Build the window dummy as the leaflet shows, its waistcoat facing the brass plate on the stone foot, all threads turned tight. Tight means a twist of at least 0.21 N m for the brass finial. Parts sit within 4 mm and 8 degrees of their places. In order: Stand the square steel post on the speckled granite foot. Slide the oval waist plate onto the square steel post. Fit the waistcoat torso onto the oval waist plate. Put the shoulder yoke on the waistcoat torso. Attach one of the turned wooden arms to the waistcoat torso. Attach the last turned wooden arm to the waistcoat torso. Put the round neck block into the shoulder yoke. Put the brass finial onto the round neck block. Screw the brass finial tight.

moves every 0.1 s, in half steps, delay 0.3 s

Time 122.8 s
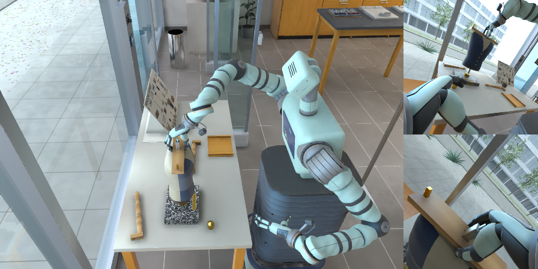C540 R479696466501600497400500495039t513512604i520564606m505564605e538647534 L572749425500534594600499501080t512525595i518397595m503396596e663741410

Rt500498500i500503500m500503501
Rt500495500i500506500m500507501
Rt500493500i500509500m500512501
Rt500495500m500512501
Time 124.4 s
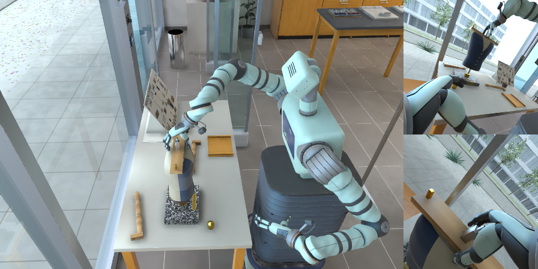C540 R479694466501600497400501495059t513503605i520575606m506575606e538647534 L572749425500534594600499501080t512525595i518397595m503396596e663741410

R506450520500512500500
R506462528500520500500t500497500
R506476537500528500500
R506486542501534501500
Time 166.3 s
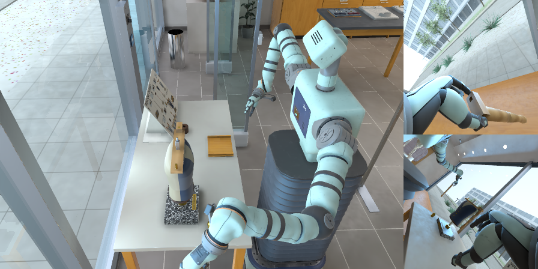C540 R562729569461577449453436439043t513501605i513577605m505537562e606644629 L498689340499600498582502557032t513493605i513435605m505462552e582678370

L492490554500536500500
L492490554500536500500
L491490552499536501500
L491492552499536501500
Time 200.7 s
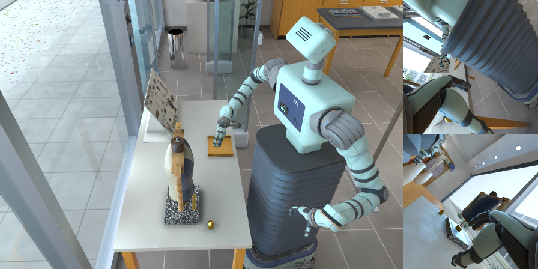C540 R522756538476577441471436429064t513501605i520578605m505578605e581706629 L594753419483599498533504406080t512510603i520411604m506411606e666727433

L367452593507492501500e382486409
L382452597507490501500e379468412
L401458596506488503500e382448415
L419466586504486504500e386430419
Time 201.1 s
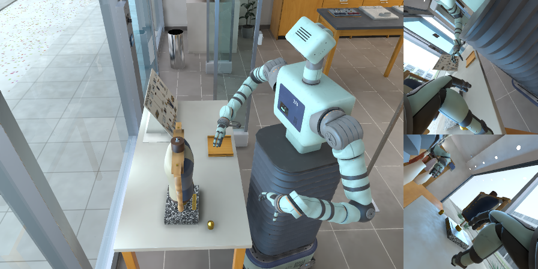C540 R522757538476577441471436429064t513501605i520578605m505578605e581706629 L565747434484599505537510408080t512510603i520411604m506410606e645729415

L437476570503486506500e396416429
L451482550503484506500e410404437
L464488529504484504500e427396446
L473492510507486504500e443396455
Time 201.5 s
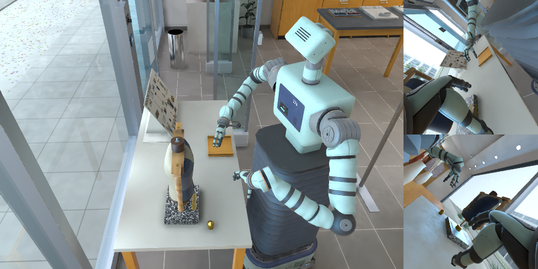C540 R522757538476577441471436429064t513501605i520578605m505578605e581706629 L542738454483598505545512411080t512510603i520411604m506410606e618718396

L480492495507486504500e460400464
L486490486507488504500e473408473
L491490480507490501500e483422480
L496490479507492501500e491438486
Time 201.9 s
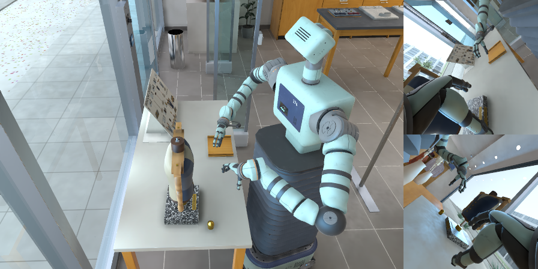C540 R522757538476577441471436429064t513501605i520578605m505578605e581706629 L533737461480598504554515417080t512510603i520411604m506410606e601696385

L497492483504494501500e496456490
L498492490503496500500e497474497
Le499490499
hold
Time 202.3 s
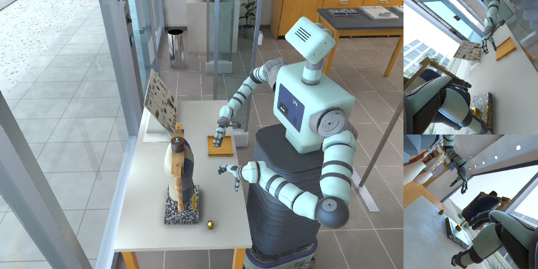C540 R522757538476577441471436429064t513501605i520578605m505578605e581706629 L530735457477597507561520423080t512510603i520411604m506410606e597679380

hold
hold
hold
L497502500501500501500
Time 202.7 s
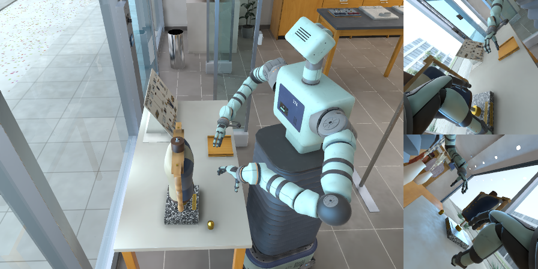C540 R522757538476577441471436429064t513501605i520578605m505578605e581706629 L529735456477597508562521425080t512510603i520411604m506410606e597676379

L483514503504498501500e483500506
L465532507510498501500e461498515
L448550510513500501500e444502523
L443568506511504503500e428496533
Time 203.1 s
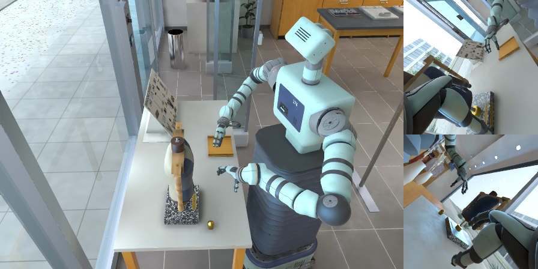C540 R522757538476577441471436429064t513501605i520578605m505578605e581706629 L528735456477597509562522425080t512510603i520411604m506410606e597676379

L449580498507514501500e417486542
L464584485500526494500e414480550
L478578462490532487500
L489560439480536483500
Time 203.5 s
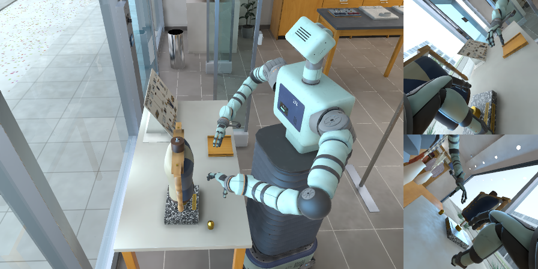C540 R522757537476577441471436429064t513501605i520578605m505578605e581706629 L517748458476595518560529426080t512510603i520411604m506410606e585676385

L494538424474534480500e437460556
L495518422472526481500e454470544
L497504438476518485500e466478534
L498498465487508490500e480484523
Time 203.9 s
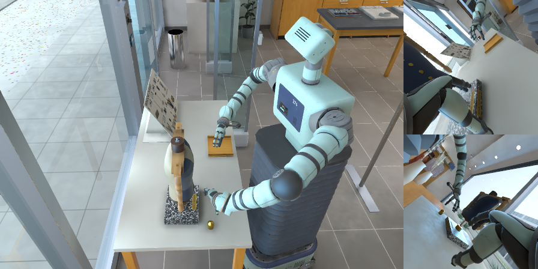C540 R522757538476577441471436429064t513501605i520578605m505578605e581706629 L512764448490599513542517411080t512510603i520411604m506410606e567670397

L501496487496502496500
hold
hold
hold
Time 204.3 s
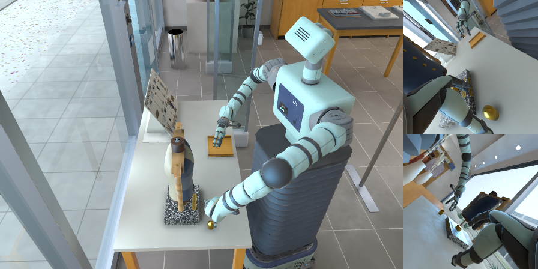C540 R522757538476577441471436429064t513501605i520578605m505578605e581706629 L511766436500600500533500406080t512510603i520411604m506410606e560665404

hold
L501506501
L503514500t500493501i500503501m500503500
L501528499499500501500t500488501i500508501m500508500
L500540500t500485501i500511501m500512500
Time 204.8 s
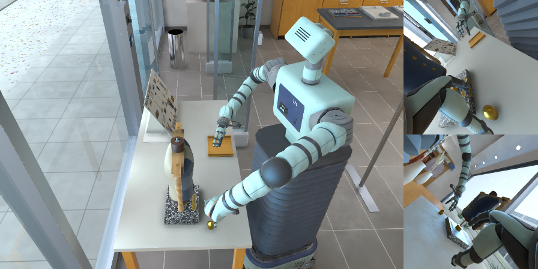C540 R522757538476577441471436429064t513501605i520578605m505578605e581706629 L512766436500600500533500405080t512510603i520411604m506410606e560665404

L500548500t500488500i500512500m500511500
L500548500t500488500i500511500m500511500
L503540500t500494500i500511500m500512500
L503530500t500495500i500501500m500501500
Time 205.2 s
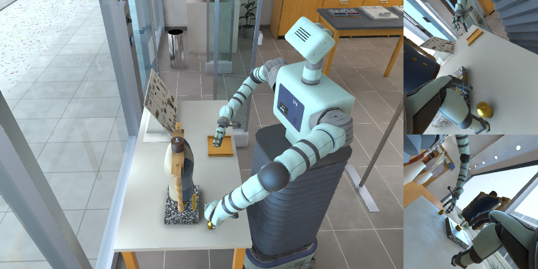C540 R522757538476577441471436429064t513501605i520578605m505578605e581706629 L511774436500600500533500405065t513498605i520420606m506419606e559671406

L501518499500500503500t501491499i500503500m500502499
L503508500t500498500i500503500m500504500
L503502500t500497500i500504500m500505500
Lt500503500i500501500m500502500
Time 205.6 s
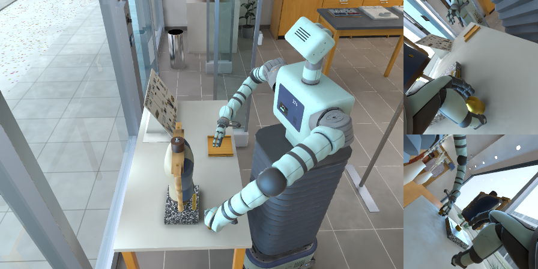C540 R522757538476577441471436429064t513501605i520578605m505578605e581706629 L511782436500600500533500405048t513490605i520429606m506429606e559680408

Lt500502500i500501500m500502500
Lt500498500i500503500m500503500
Lt500496500i500505500m500505500
Li500505500m500505500
Lt500496500i500506500m500505500
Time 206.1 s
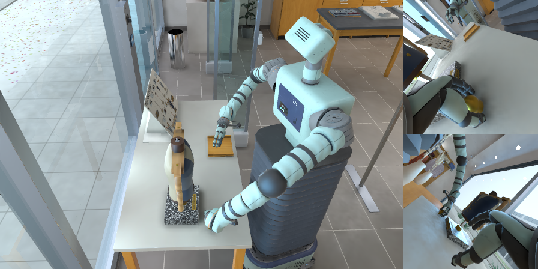C540 R522757538476577441471436429064t513501605i520578605m505578605e581706629 L511783436499600500533500405042t513488604i520432606m506432605e560682408

Lt500496500i500506500m500505500
Li500506500m500505500
Lt500501500i500506500m500505500
Li500506500m500505500
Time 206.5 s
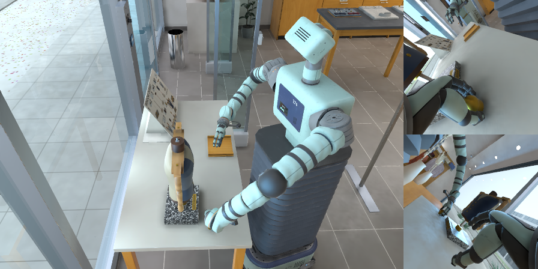C540 R522757538476577441471436429064t513501605i520578605m505578605e581706629 L511783436499600500533500405032t513483604i520439606m505438605e560681408

Li500506500m500505500
Li500506500m500505500
Li500507500m500506500
Li500501500m500506500
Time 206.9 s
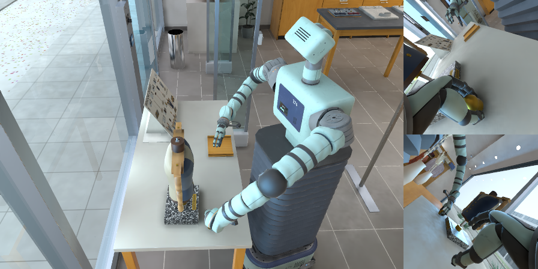C540 R522757538476577441471436429064t513501605i520578605m505578605e581706629 L511783436499600500533500405026t513483604i520446606m505444605e560681408

Lt500497500i500503499m500501499
Lt501490498i499504498m500502498
Lt501484497i499507497m500504497
Li499506498
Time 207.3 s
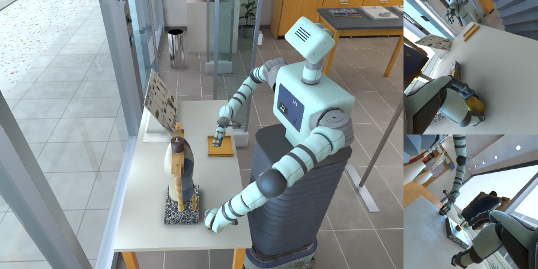C540 R522757538476577441471436429064t513501605i520578605m505578605e581706629 L511783436499600500533500405023t513486605i520450606m506449606e560681408

Li499508498m499505498
Li498508498m499506498
hold
Lt502486497i498508497
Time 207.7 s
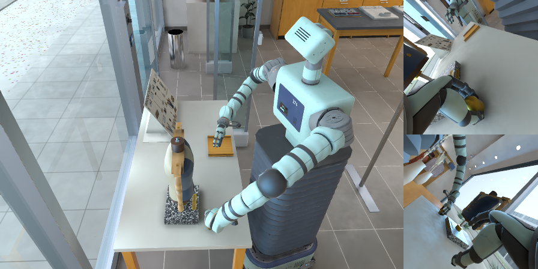C540 R522757538476577441471436429064t513501605i520578605m505578605e581706629 L511783436499600500533500405021t512483604i521450606m506449605e560681408

Lt502485497
hold
L503490500t502484497i498508497
L503480500
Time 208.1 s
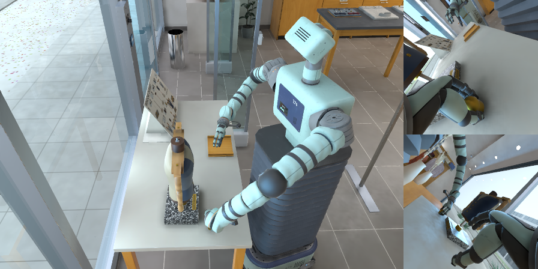C540 R522757538476577441471436429064t513501605i520578605m505578605e581706629 L511783436499600500533500405020t512483604i520451606m505449605e560681408

L510468501504500501500i498509497
L524458504509498503500t502484496m500506497
L544452509513496507500t502483496m500507497
L564452515518494510500t502482496i498510496
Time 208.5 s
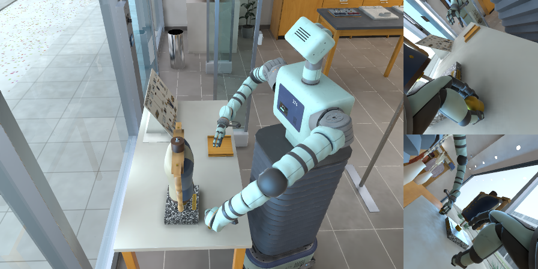C540 R522757538476577441471436429064t513501605i520578605m505578605e581706629 L512781436499600500532500405020t512483604i520450606m505449605e560680408

L581454518526492511500
L589454520531490514500
L588452519533490515500
L584446515531490514500
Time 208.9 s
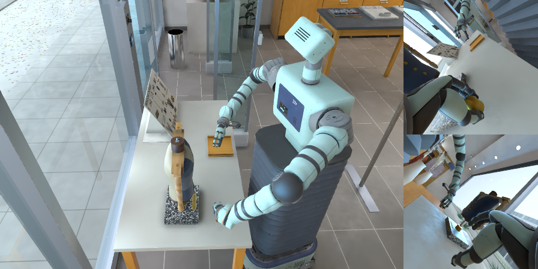C540 R522757538476577440471436429064t513501605i520578605m505578605e581706629 L522771439493599511536513407020t512483604i521450606m505449605e568673396

L578440509533490512500
L572434506534490511500
L565426505535490510500
L558420501534490508500
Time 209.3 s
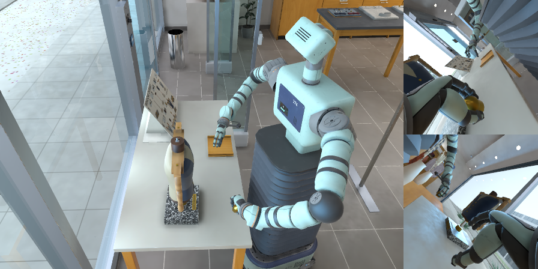C540 R522756537476577441471436429064t513501605i520578605m505578605e581706629 L540760444481593532540537416020t512483604i521451606m505449605e592675381

L548416497533492507500
L540412494534492505500
L531408488531494502500
L522404483528496500500
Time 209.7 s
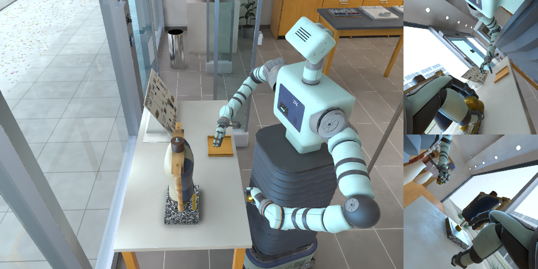C540 R522757537476577441471436429064t513501605i520578605m505578605e581706629 L553744445472581551543558431020t512483604i521451606m505449605e613672375

L511402480525496500500
L503402477524498498500
L497402472520500497500
L490404468516500496500
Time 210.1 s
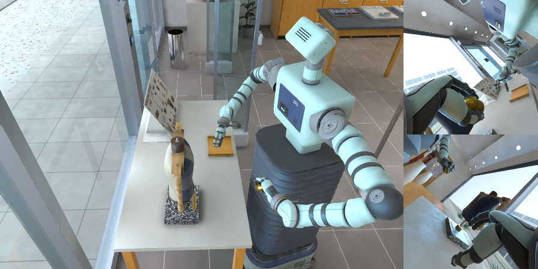C540 R522757537476577441471436429064t513501605i520578605m505578605e581706629 L559723442468568566545572447020t512483604i521451605m505449605e625662375

L483404466511502494500
L474406464506504494500
L468410461497506494500
L464414457493506493500
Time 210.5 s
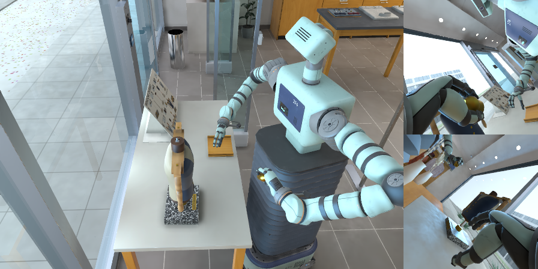C540 R522757537476577441471436429064t513501605i520578605m505578605e581706629 L557700435471560574548577457020t512483604i521451605m505449605e634648377

L460418455486504492500
L457424455479502490500
L457438458476500490500
L460450461472498489500
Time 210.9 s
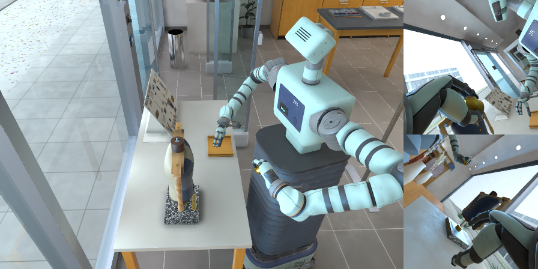C540 R522757537476577441471436429064t513501605i520578605m505578605e581706629 L550683427477565573550572452020t512483604i521451605m505449605e635644379

L464462465469494489500
L467472471467492490500
L470480473469490489500e476492499
L473484473469486489500t503482496e477490500
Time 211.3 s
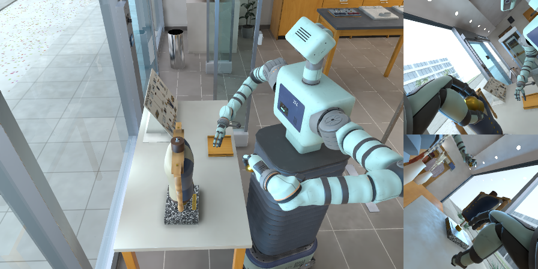C540 R522757537476577441471436429064t513501605i520578605m505578605e581706629 L541672417483580558555557439020t512483604i521451605m505449605e631642378

L476490476470484488500e482488502
L479498479473482488500
L480504480476478488500
L481508482476476488500
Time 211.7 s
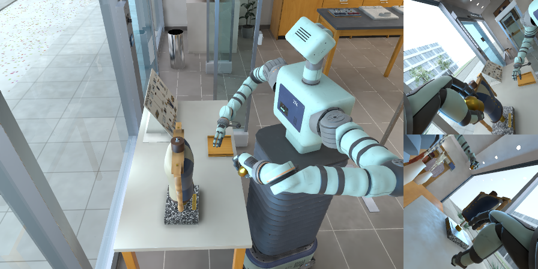C540 R522757537476577441471436429064t513501605i520578605m505578605e581706629 L534669410486592536565536433020t513483605i521451605m505449605e626641378

L483510483476476488500
L483510483477476489500
L484508485480478489500
L487506487483482492500
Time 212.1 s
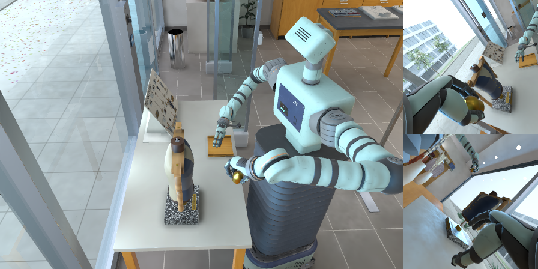C540 R522757537476577441471436429064t513501605i520578605m505578605e581706629 L529671405492598517578517440020t513483605i521451606m505450605e622639378

L491504492487486493500
L496500496490492496500
L500498497496496499500
hold
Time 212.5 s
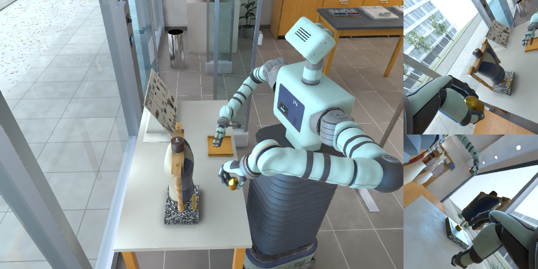C540 R522757537476577441471436429064t513501605i520578605m505578605e581706629 L525673401498600502587503451020t513483605i521451606m505450605e618638379

hold
hold
hold
hold
L503496503
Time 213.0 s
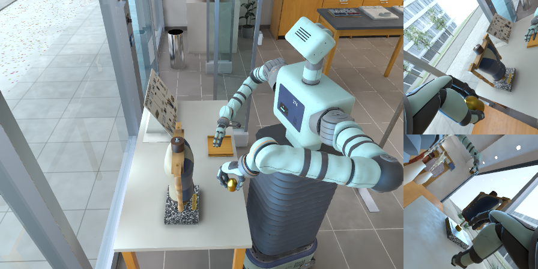C540 R522757537476577441471436429064t513501605i520578605m505578605e581706629 L525674400499600499588500453020t513483605i521451606m505450605e617638379

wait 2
Lm500506498
hold
B500500499
B500500493
B500500481
B500499466
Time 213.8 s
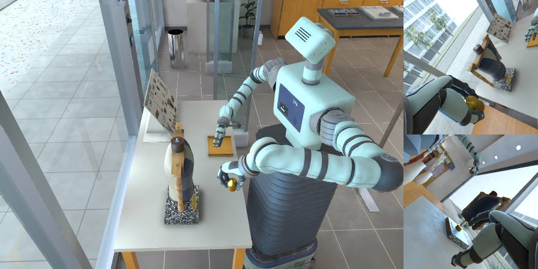C540 R522757537476577441471436429064t513501605i520578605m505578605e581706629 L525674400499600499588500453020t513483605i521450606m506449605e617638379

B501499454
B501499443
B501499435
B501498430
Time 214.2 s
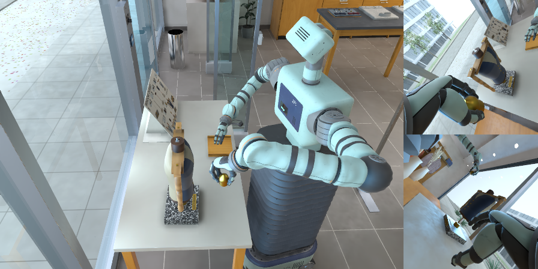C540 R524756544471577443466436431064t513501605i520578605m505578605e588706631 L517674407499600500585501447020t513483605i521450606m506449606e609638379

B501498427
B500499427
B500499430
B501499436
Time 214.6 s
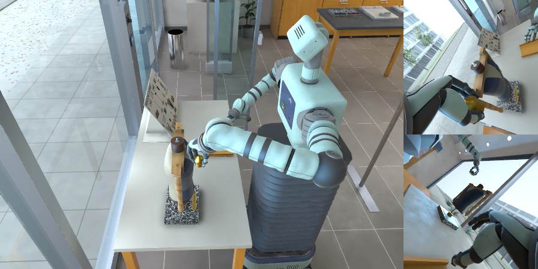C540 R532757562460577450453436439064t513501605i520578605m505578605e610706634 L497674429499600500572500431020t513483605i521450606m506449606e583638383

L503496500 B501499444
B500499455
B500499468
B500500481
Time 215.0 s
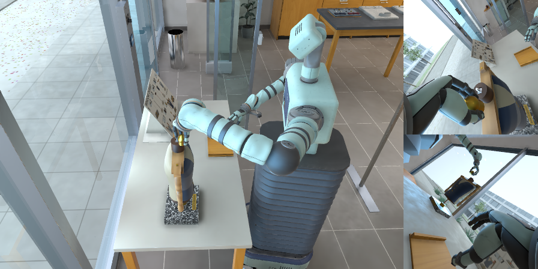C540 R544756578451577459442436450064t513501605i520578605m505578605e636706632 L483674455499600500557500418020t513483605i521450606m506449606e557638392

hold
hold
hold
hold
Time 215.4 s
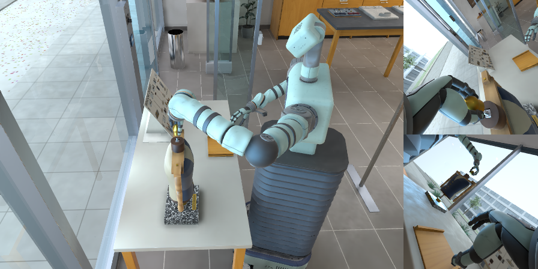C540 R550757584447577463437436456064t513501605i520578605m505578605e649706629 L479674467499600500549500413020t513483605i521450606m506449606e544638399

hold
hold
L503500500
L503504497500498503500
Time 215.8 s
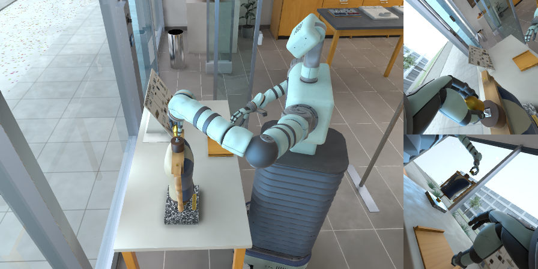C540 R550757583448577463437436456064t513501605i520578605m505578605e649706629 L479674466499600500549501413020t513483605i521450606m506449606e544638399

L501506496499498504500
L501504496499498504500
L503500497
hold
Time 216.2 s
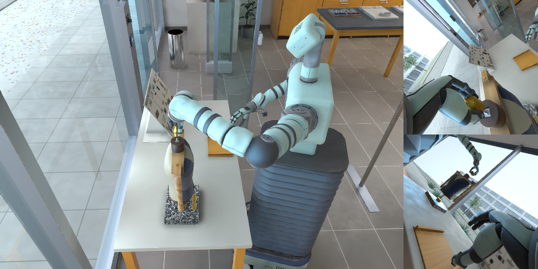C540 R550757584448577463438436456064t513501605i520578605m505578605e649706629 L479675466498600500550501414020t513483605i521450606m506449606e545638399

hold
L503502500
L503506500
L501510499
L501514499
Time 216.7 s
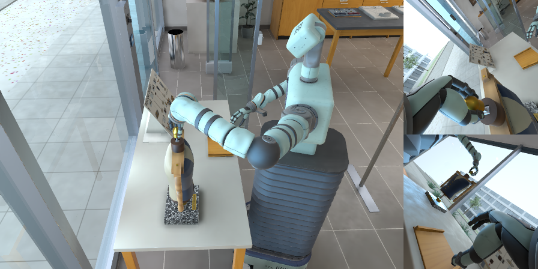C540 R550757584448577463438436456064t513501605i520578605m505578605e649706629 L478676465496600499551501414020t513483605i521450606m506449606e545638398

L503510500
L503504500
L503500500
hold
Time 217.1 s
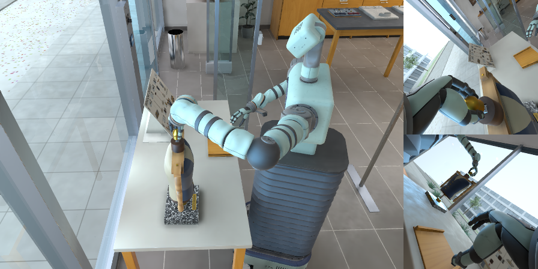C540 R550757584448577463438436456064t513501605i520578605m505578605e649706629 L478679465496600499551501414020t513483605i521450606m506449606e545639398

hold
L503498500499500499500
L503502500
L501502501
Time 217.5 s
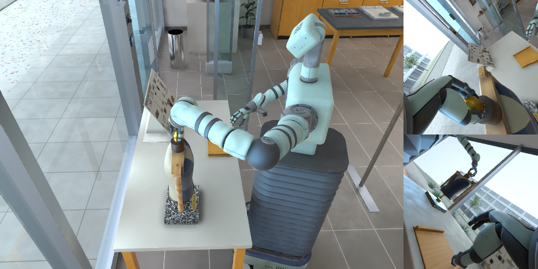C540 R550757584448577463438436456064t513501605i520578605m505578605e649706629 L478680465496600499551501414020t513483605i521450606m506449606e545639398

L501502501499500499500
L503500500
Lt501482495
hold
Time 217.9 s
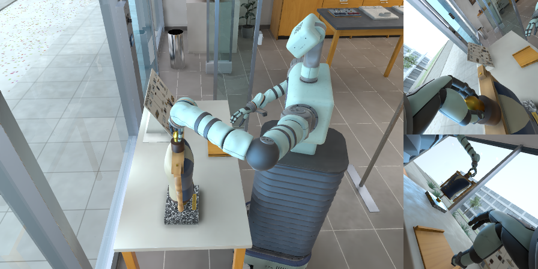C540 R550757584448577463437436456064t513501605i520578605m505578605e649706629 L478681465497600499551500414020t513483605i521450606m506449606e545639398

hold
L501498499497546500500t502481495m499507497
L503498497496590499500
L501498499497606497500
L500498500499608496500i497511496
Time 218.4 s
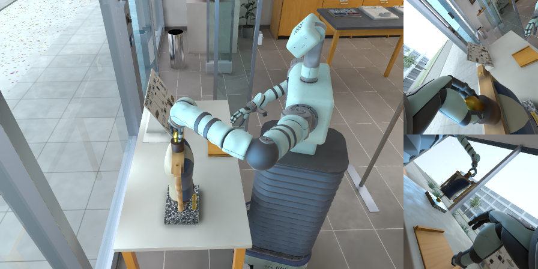C540 R550757584448577463438436456064t513501605i520578605m505578605e649706629 L479681465498600498547499412020t513482604i521450606m506449606e545639398

L501498501499610496500t500481495
L503498500497610497500
L503498500496608499500
L503498500496608499500
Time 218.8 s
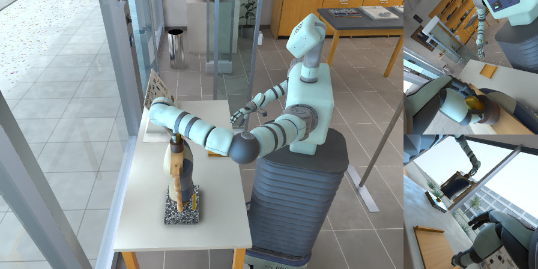C540 R550757584448577463437436456064t513501605i520578605m505578605e649706629 L478681465498600498470497405020t514482604i520450606m505450605e533642406

L503498500497608497500
L501498501496608499500
L500498500496608499500
L501498499496608499500t498481495
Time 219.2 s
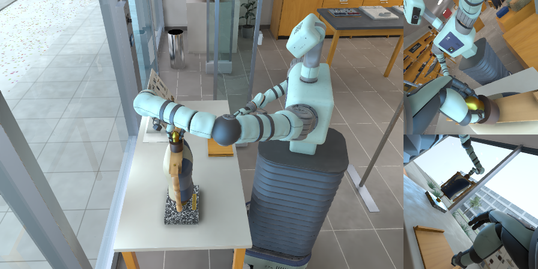C540 R550757584448577463437436456064t513501605i520578605m505578605e649706629 L479681465498600499410497457020t514482604i520450606m505450605e522639423

L501496499496608499500
L500496497494610500500
L500498497496610499500
L501498499497610500500
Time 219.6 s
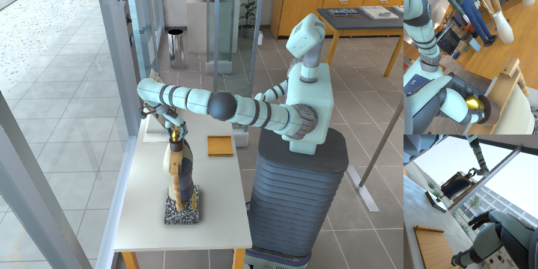C540 R550757584448577463437436456064t513501605i520578605m505578605e649706629 L479681465498600499407499536020t514482604i520450606m505450605e519629439

L503496500497608500500
L503496500497608500500
L503498500499610499500
L503498500497610497500
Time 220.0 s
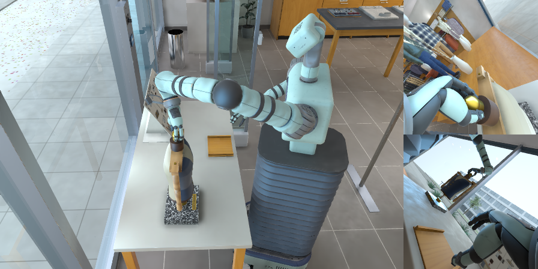C540 R550757584448577463438436456064t513501605i520578605m505578605e649706629 L478681465498600498463501593020t513482604i520450606m505449605e523620442

L503496500499608499500
L501496501499608499500
L500498500499608499500
L501498499499608499500
